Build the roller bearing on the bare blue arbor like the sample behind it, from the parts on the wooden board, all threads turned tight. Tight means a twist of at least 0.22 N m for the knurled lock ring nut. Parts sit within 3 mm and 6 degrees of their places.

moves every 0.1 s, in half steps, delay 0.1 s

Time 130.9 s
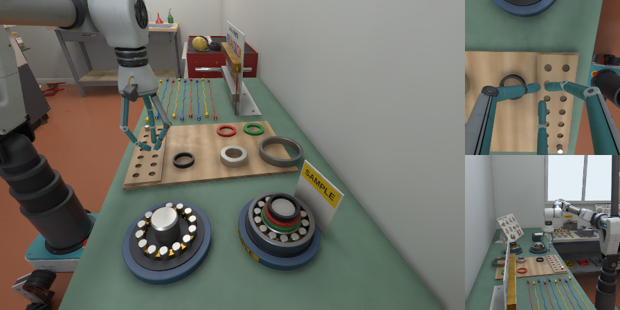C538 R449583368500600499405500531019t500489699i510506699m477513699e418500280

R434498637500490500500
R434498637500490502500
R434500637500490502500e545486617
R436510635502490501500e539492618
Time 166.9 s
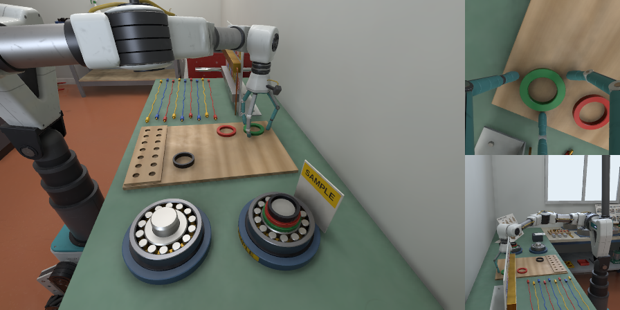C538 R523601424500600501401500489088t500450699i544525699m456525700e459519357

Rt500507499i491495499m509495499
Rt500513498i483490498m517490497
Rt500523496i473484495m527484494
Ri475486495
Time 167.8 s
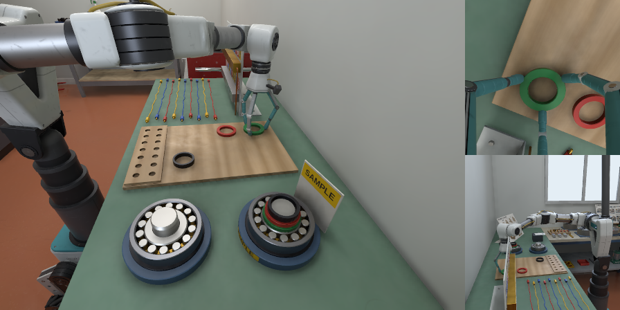C538 R523600424500600501401500489073t500458698i537521699m462522699e459518357

R478408460
R462414429
R449436399e493450370
R440460381e487464355
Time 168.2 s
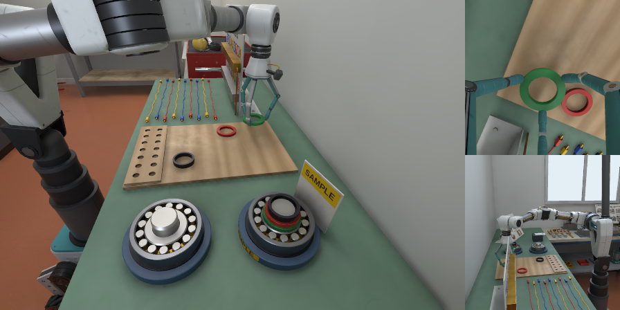C538 R521587419500600501401500489073t500458698i537521699m462522699e458510349

R436480373e479474353
R436492371e471486355
R436496371e465492362
R436498371e458496368
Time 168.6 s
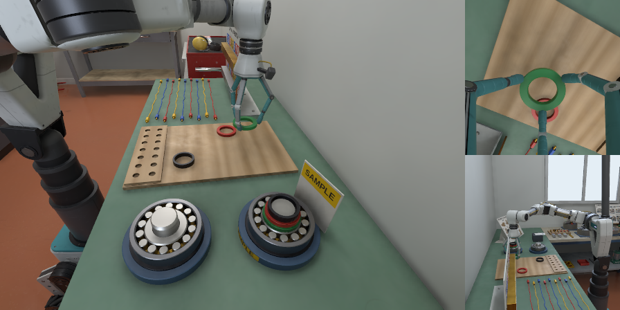C538 R512582399501600501401501489073t500458698i537521699m462522699e455504324

R436498373e451500374
R436496373e443498376
R434496372
R434496372i475487494m526486494
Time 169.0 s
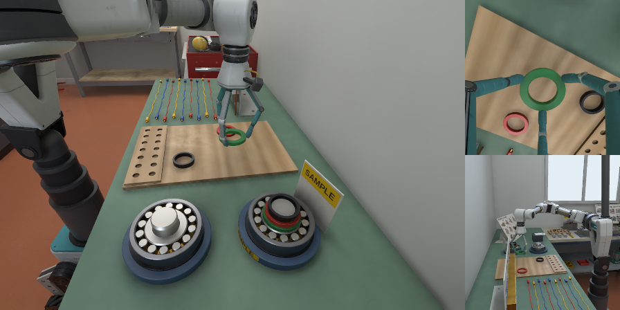C538 R502582377500600501401501489073t500458698i537521699m462522699e447503302

R436498371
R436498373e419516394
R436498373e412518398
R436496373e404520402
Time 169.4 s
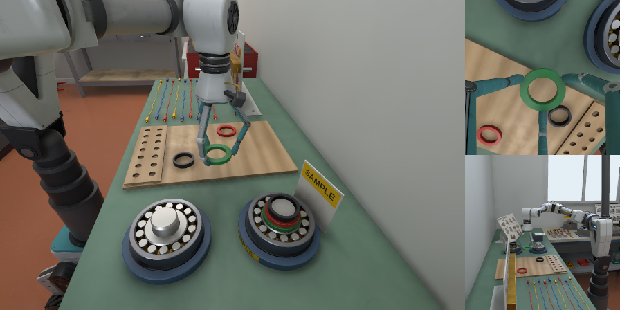C538 R491582356500600501401501489073t500458698i537522699m462522699e435505283

R436496371e399526407
R436496371e392526413
R437498375498502500500
R441498383
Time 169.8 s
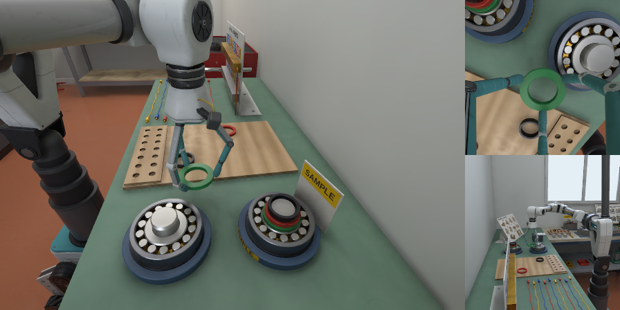C538 R481582335500600501401500489073t500458698i537522699m462522699e418508267

R448498397
R457498414
R467498440
hold
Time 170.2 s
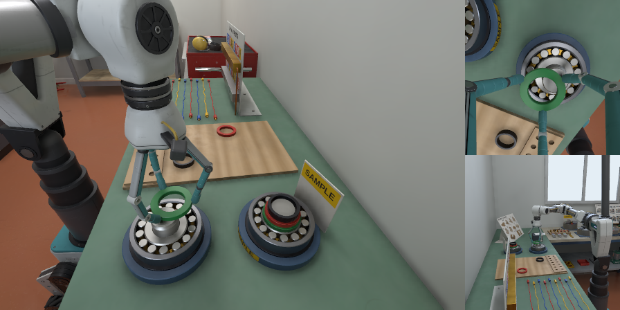C538 R473582316500600501401501489072t500458698i537522699m462522699e402513257

R491496488t500517498
hold
hold
hold
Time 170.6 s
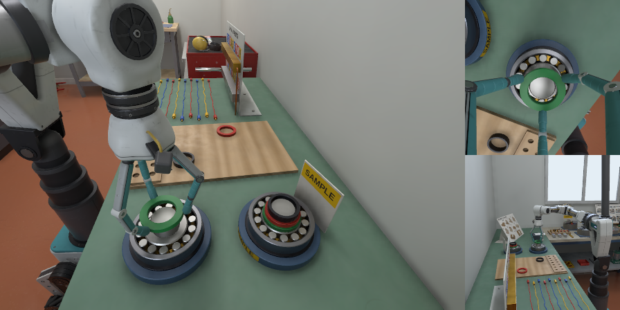C538 R471582312500600501401500489073t500458699i537522699m462522699e399515255

R499500502i476487495m525487495
R499504504
R499514504
R499522502
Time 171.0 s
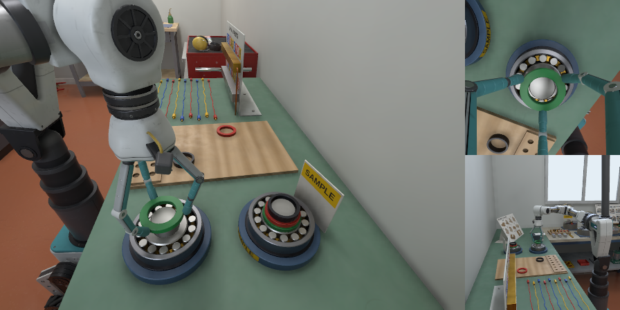C538 R471583312500600500401500489073t500458699i537522699m463522699e399515255

R499530502
R499532502
R499530502
R498524500t500516498i476488495m524487495
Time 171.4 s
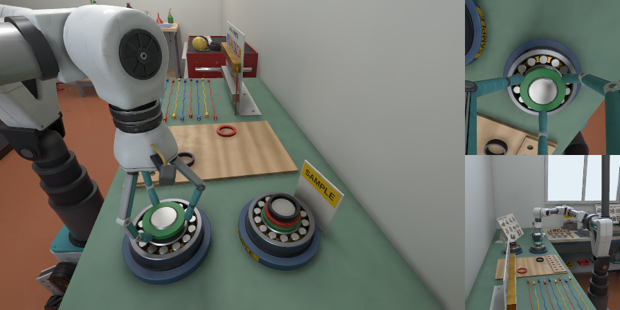C538 R471588312500600500401500489073t500458699i537522699m463522699e399516255

hold
R497504503
hold
hold
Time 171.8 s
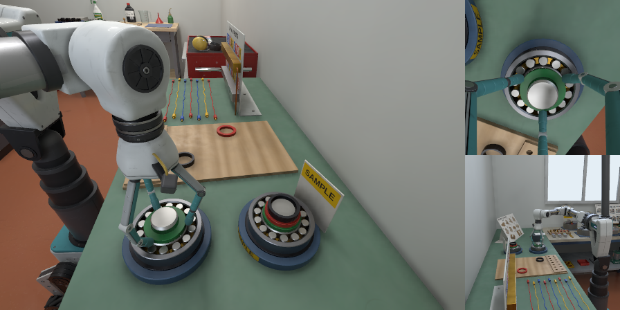C538 R471591312500600500401500489073t500458699i537522699m462522699e399518255

hold
Rt500508499i488494498m513494498
Rt500501500i500500501m500500501
Rt500499500i501501500m499500500
Rt500498500i501501500m499501500
Rt500498500i501501500m498501500
Rt500498500i502501500m498501500
Rt500495500i504502500m496502500
Rm498501500
hold
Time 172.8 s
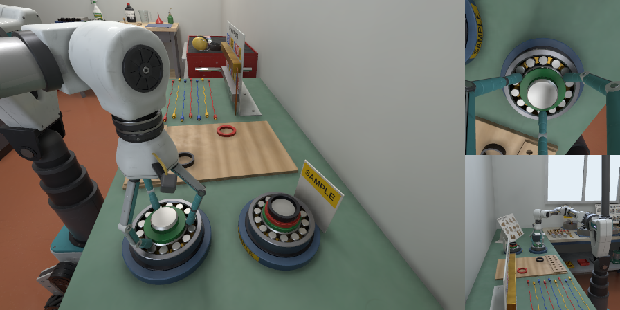C538 R471590312500600500401500489081t500454699i540524699m459524700e399518255

Ri501500500
R499488502
R499468502
R501448514e506478507
R507434539
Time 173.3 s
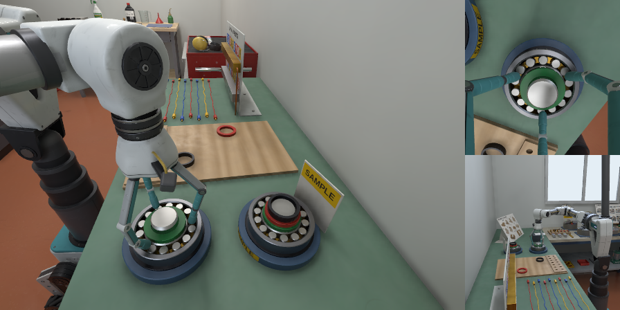C538 R471589312500600500401500489086t500451699i543525699m458525700e399517255

R515440572
R523460605
R529480627
R531492637e598462567
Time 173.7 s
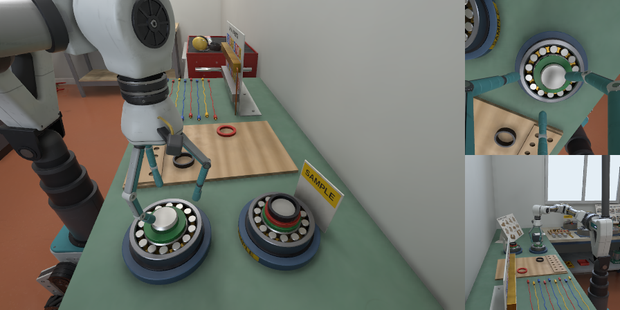C538 R473580321500600500401500489086t500451699i543525699m458525700e406511259

R532496640
R532498640
R532498640
R532498640e588480590
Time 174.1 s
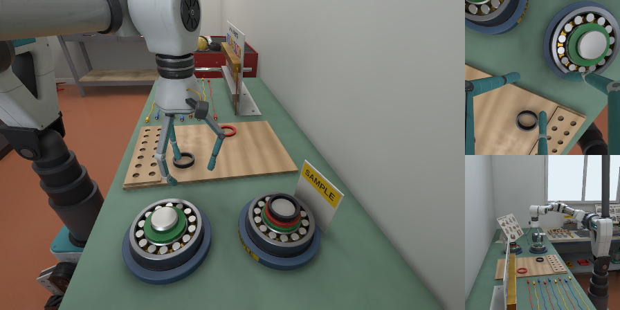C538 R478579343500600500401500489086t500451699i543525699m458525700e423505271

R530498641e584476599
R530496641
R530498641
R532498640
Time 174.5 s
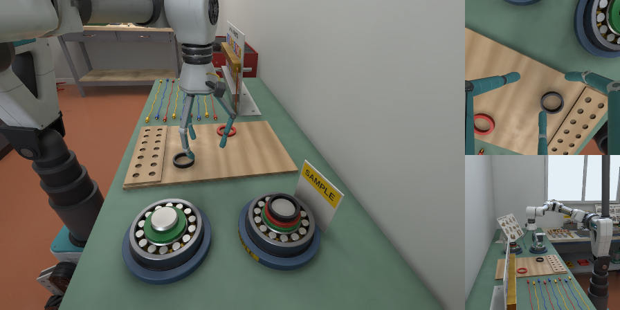C538 R484580366500600500401500489086t500451699i543525699m458525700e437501287

R532498640e563496616
R532498640e556494620
R530498641e549494624
R530498641e545502625
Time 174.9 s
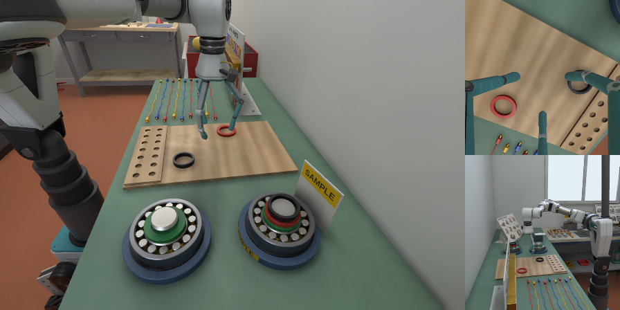C538 R489580388499600500401499489086t500451699i543525699m458525700e449499307

R528510633e537516621
R528528623e532526616
R522546598e525532595
R514558567e518534566
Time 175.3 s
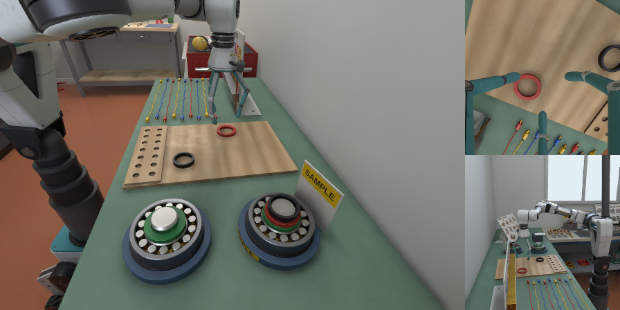C538 R495581410499600500401499489086t500451699i543525699m458525700e455500328

R507552537
hold
R497514505
hold
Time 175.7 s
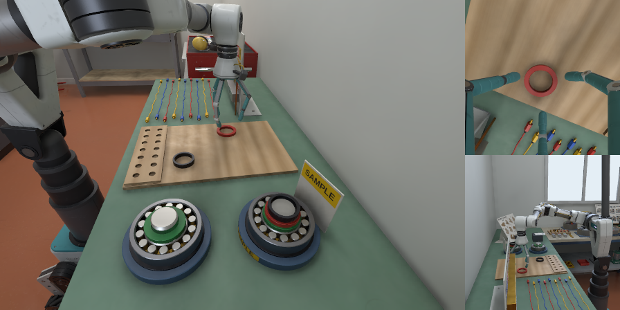C538 R497590419500600500401500489086t500451699i543525699m458525700e457505337

hold
R498498500500498500500
hold
hold
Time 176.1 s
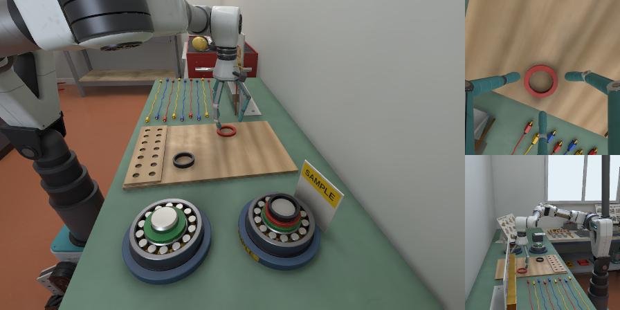C538 R497590419500600500401500489086t500451699i543525699m458525700e457505336

R499498502500500500500
R499500502
R499510502
R500524502
R502534501
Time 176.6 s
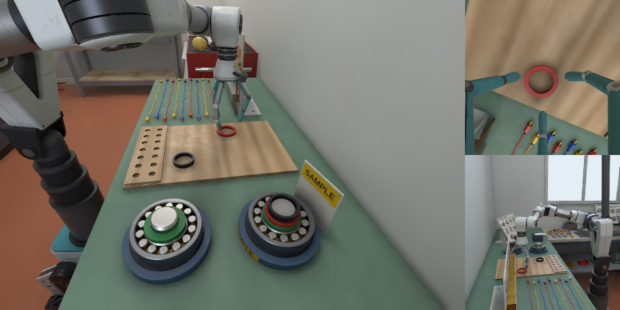C538 R497591419500600500401500489086t500451699i543525699m458525700e458506336

R503540503
R501540504
R499538502
R499528502
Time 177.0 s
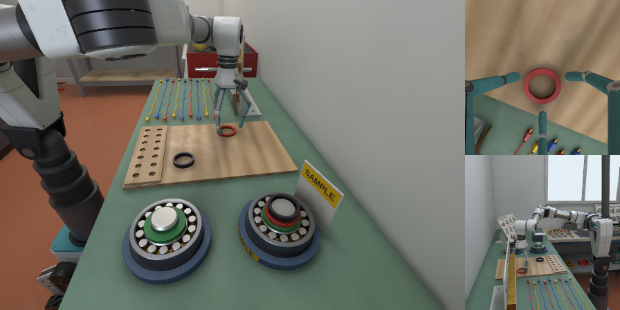C538 R498597419500600500401500489086t500451699i543525699m458525700e458509337

hold
hold
hold
hold
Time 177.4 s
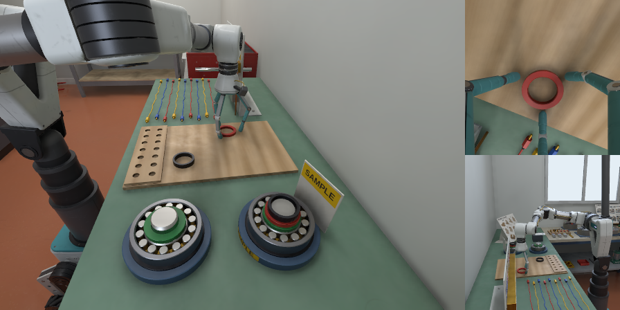C538 R498601419500600500401500489086t500451699i543525699m458525700e459512337

Rt500506500i495497500m505497500
Rt500511500i490494500m509494500
Rt500504500i495497500m504497499
Rt500510499i487493498m513492498
R498498500t500516497i479488495m521488495
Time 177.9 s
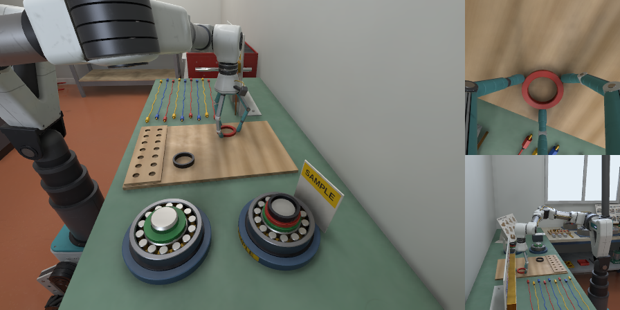C538 R498601419500600500401500489070t500459699i536521699m464521700e459512337

Rt500521496i475486494m526485494
R498488500
R496472501t500518497e499486502
R495446495e494470493
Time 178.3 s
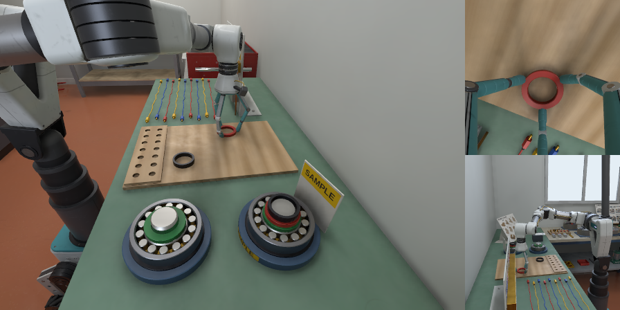C538 R498601419500600500401500489066t500461698i534520699m466520699e459512337

R492420485e489456480
R486410458e485452454
R480416427e480458425
R471438396e473466396
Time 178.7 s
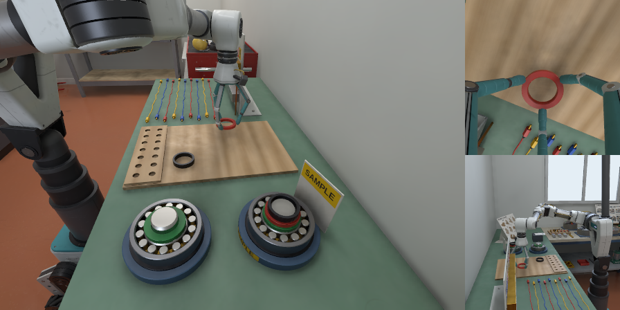C538 R497590417500600500401500489066t500461698i534520699m466520699e457505334

R468460376e468478378
R464478367e459490372
R461490363e455500373
R461496363e447504375
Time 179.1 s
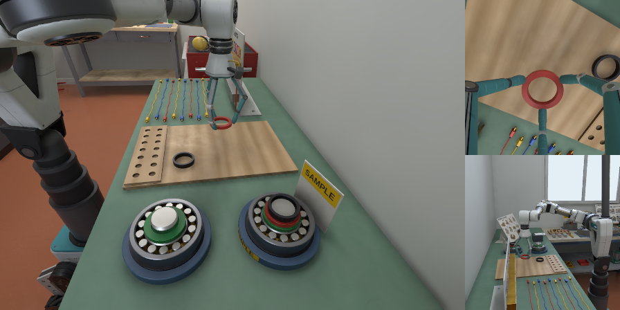C538 R493582398500600501401500489066t500461698i534520699m466520699e452500315

R461498363e442508380
R463498365e434512382
R463498365e430516387
R463498365e422516391
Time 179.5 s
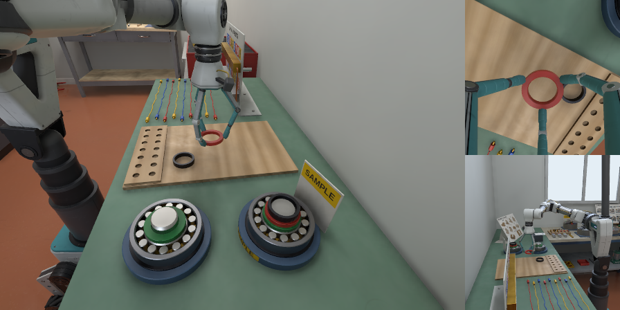C538 R487582375500600501401500489066t500461698i534520699m466520699e443501295

R461498365
R463498365498502500500
R461496365
R463498365
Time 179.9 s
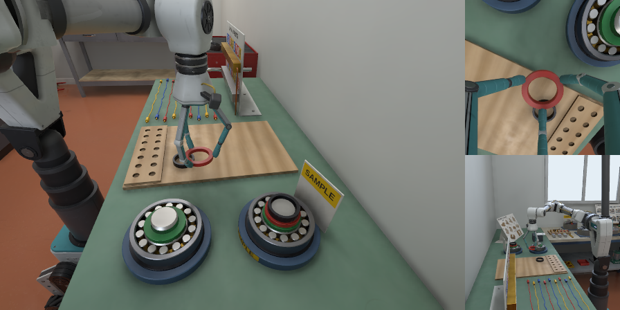C538 R481582353500600501401500489066t500461698i534520699m466520699e429504277

R463496363e395534416
R464498367i475487494m525486494e396530426
R466498375
R467498391
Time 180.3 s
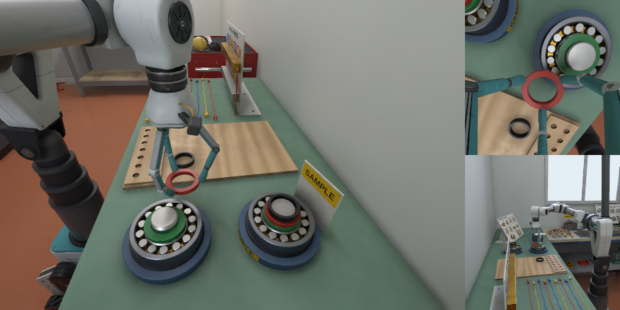C538 R475582330500600501401500490066t500461698i534520699m466520699e413509263

R474498410
R481496437
R490496465
R495496487
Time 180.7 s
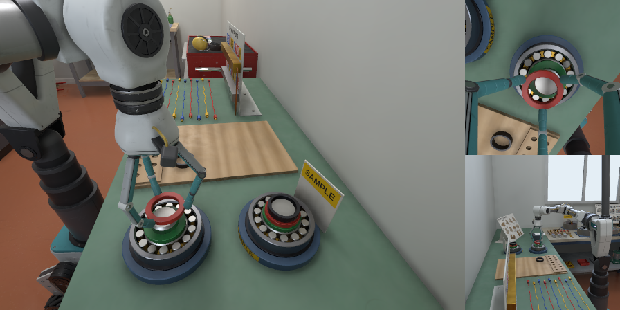C538 R471582314500600501401500490066t500462698i534520699m466520699e400514256

hold
hold
hold
R497500503
R497504505
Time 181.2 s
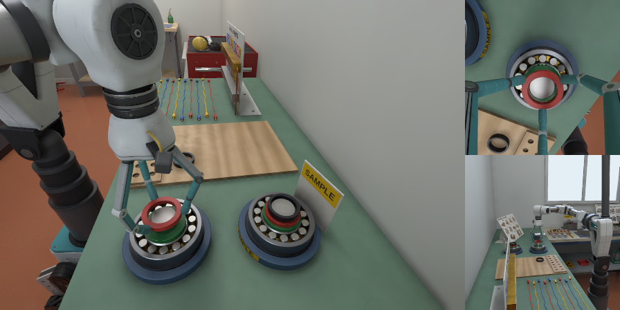C538 R471582312500600500401500490066t500462698i534520699m466520699e399515255

R497510505
R499516504
R499520502
R499522502
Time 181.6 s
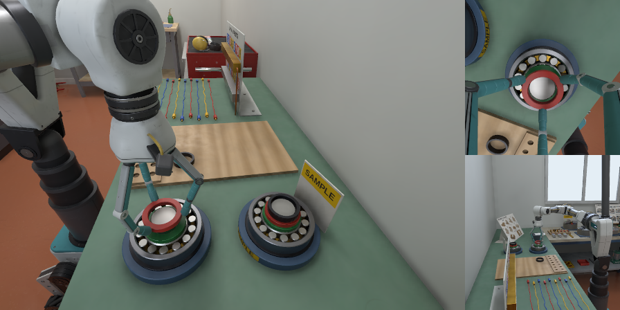C538 R471584312500600500401500490066t500462698i534520699m466520699e399515255

R497520503
R497514503
R497508503
hold
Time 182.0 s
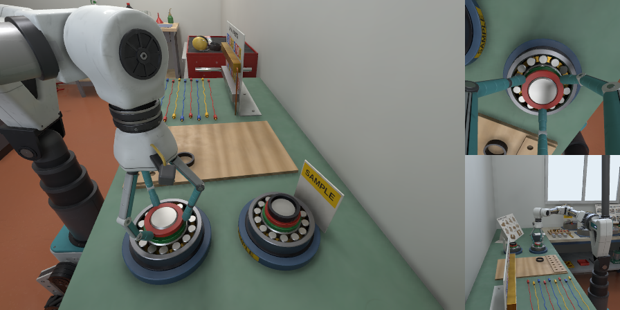C538 R471587312500600500401500490066t500461698i534520699m466520699e399516255

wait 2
Rt500513498i481491496m519489496
Rt500504499i494497499m507496499
Rt500499500i501500500m499500500
Rt500499500i501501500m499501500
Rt500499500i501501500m498501500
Rt500498500i501501500m498501500
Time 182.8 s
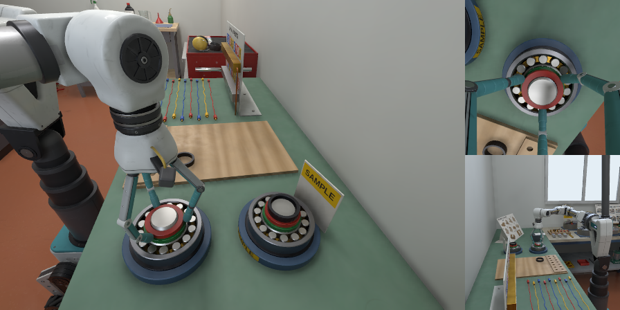C538 R471588312500600500401500490070t500459698i536521699m464521699e399516255

Rt500497500i502502500m497502500
Rm498501500
Ri502501500
hold
R498494500t500499501
R498478500i501500501
R498460507t500499501m499500501
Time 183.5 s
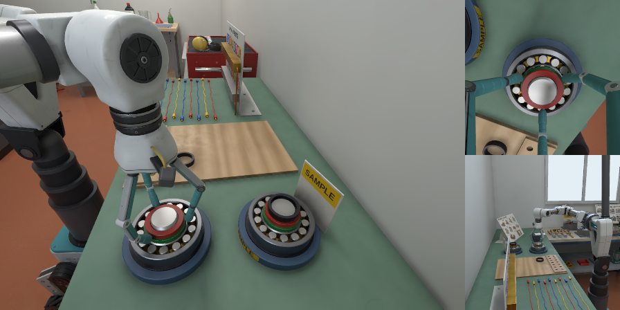C538 R470588312500600500401500490076t500455699i538522699m462522699e399516255

R496452534
R495454565e531470517
R491470601e552464529
R492482621e567460539
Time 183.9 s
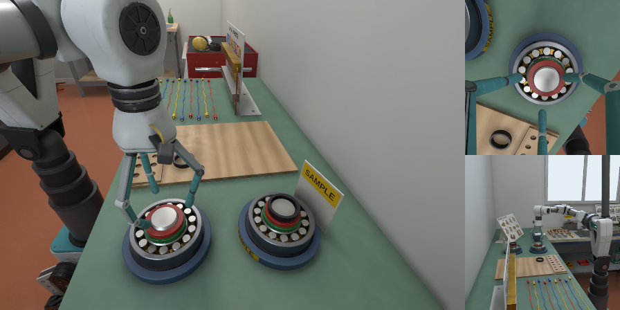C538 R470581318500600500401500490078t500455700i539523700m461522700e401514256

R489492634
R488496637
R488498639
R488498637e582470569
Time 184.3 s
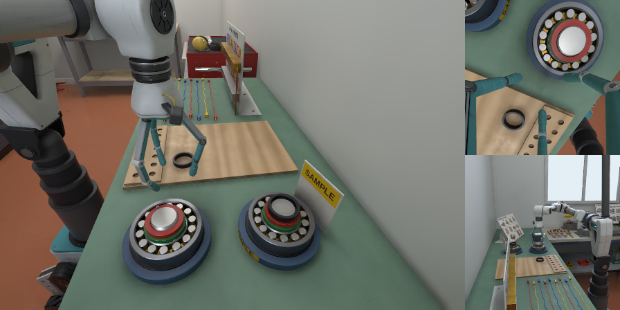C538 R469580339500600500401500490078t500455700i539523700m461522700e414507264

R488500639e579468571
R488504637e579472580
R487516627e575484581
R490532611e564496569
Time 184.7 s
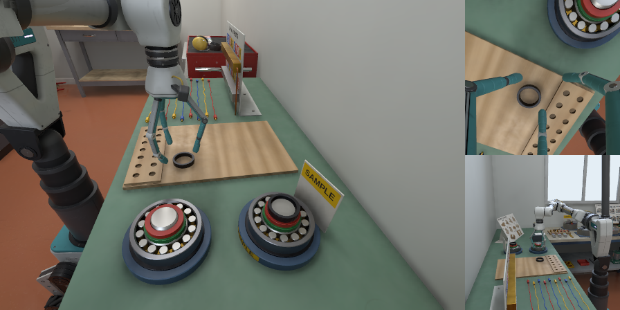C538 R467581361500600499401500490078t500455700i539523700m461522700e428501277

R493548580
R494554551502498500500
R495540524
hold
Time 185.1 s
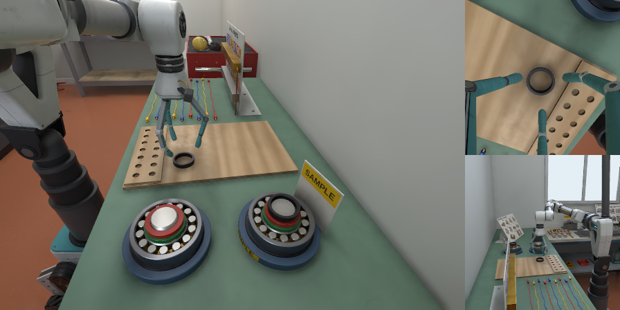C538 R466588374500600500401500489078t500455700i539523700m461522700e438502288

hold
R498500500
hold
hold
